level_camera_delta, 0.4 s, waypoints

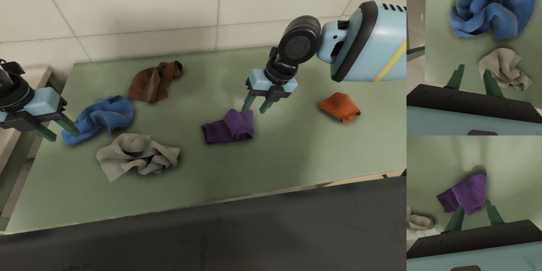R 155 387 337, -18 98 0, 98 18 9, 48. L -350 350 223, 0 100 0, 97 0 25, 45. Base. Head -8 58. Camera 1284, 0 85 53, 100 0 0

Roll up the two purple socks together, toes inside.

R509508500496503533505 L500500500 B500500500 E500500
